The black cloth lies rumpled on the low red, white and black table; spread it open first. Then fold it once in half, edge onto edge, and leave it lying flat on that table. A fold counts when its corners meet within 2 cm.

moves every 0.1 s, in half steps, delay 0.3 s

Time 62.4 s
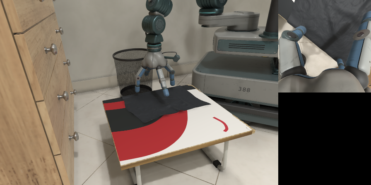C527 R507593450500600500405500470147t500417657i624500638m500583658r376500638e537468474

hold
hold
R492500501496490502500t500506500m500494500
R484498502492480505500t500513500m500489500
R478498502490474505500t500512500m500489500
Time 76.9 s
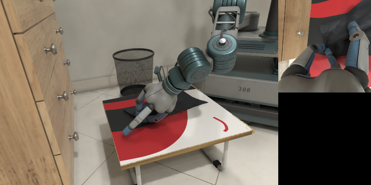C527 R492596393443577530568564465000t500494659i598500655m500512660r403500656e566517419

R522472514491508487500t500491500i513500490r487500490
R516474535486510479500t500497500m500503500r492500493
R509476549483514474500
R508476556481516472500r498500498
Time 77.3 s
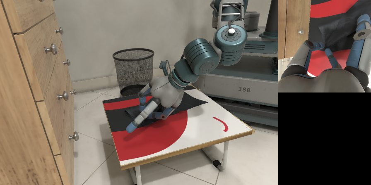C527 R497591392445579529569562462012t500485657i618500643m500515657r382500643e567512420

R510476555479516472500
R508474558479516470500
R508476558481516470500e462466602
R508476558481514470500e464476602
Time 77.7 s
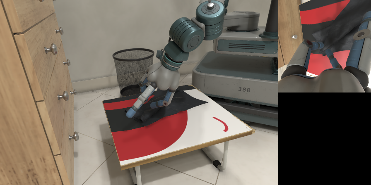C527 R500586402462590522574544448015t500483657i624500638m500517657r376500638e559499436

R508480556479514470500
R508486559477518472500
R508496563476518476500
R509504567474518479500
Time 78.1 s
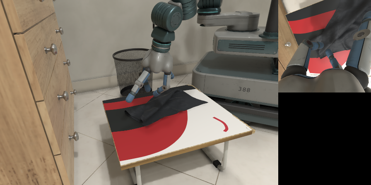C527 R503581414483598512574520436015t500483657i624500638m500517657r376500638e551491458

R509510569474520481500
R511514571472522481500
R511514571472522481500
R511516571472520481500
